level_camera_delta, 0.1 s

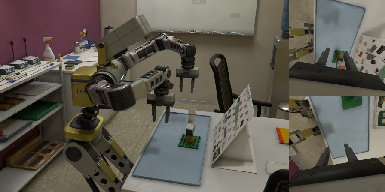R 75 551 1278, 0 100 0, 96 0 -28, 46. L 226 517 1592, 0 100 0, 96 0 -28, 46. Base. Camera 742, 0 33 94, 100 -1 0

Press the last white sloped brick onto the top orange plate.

done
